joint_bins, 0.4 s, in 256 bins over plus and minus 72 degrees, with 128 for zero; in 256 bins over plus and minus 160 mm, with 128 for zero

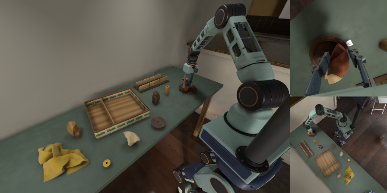R joints 17 47 -4 89 4 44 -19, 551 -188 73, 0 0 -100, 6 100 0, 58. Torso joints 368. Base. Camera -120 544 643, 72 -36 -60, -46 -89 -1

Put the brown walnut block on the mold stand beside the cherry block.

127 115 127 130 127 139 129 108 128 128 128 128
